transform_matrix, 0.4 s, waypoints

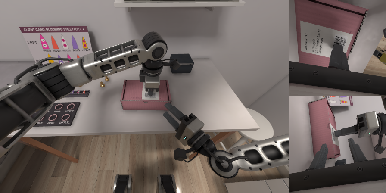R 342 -85 97, 82 57 -5, 4 3 100, 50. L 442 -26 90, 7 0 -100, -100 1 -7, 0. Base. Head 0 50. Camera 117 0 451, 64 0 -77, 0 -100 0
right matrix: -0.572 0.042 0.819 0.342 0.820 0.033 0.571 -0.085 -0.003 0.999 -0.054 0.097; gripper: 0.050
left matrix: -0.014 -0.998 0.066 0.442 -1.000 0.014 0.003 -0.026 -0.004 -0.065 -0.998 0.090; gripper: 0.000
base: 0.000 0.000 0.000
head: -0.001 0.874

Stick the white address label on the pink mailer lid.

right matrix: -0.571 0.042 0.820 0.342 0.821 0.033 0.570 -0.085 -0.003 0.999 -0.053 0.097
left matrix: -0.016 -0.996 0.091 0.450 -1.000 0.016 0.001 0.021 -0.003 -0.091 -0.996 0.137; gripper: 0.030
head: -0.001 0.873
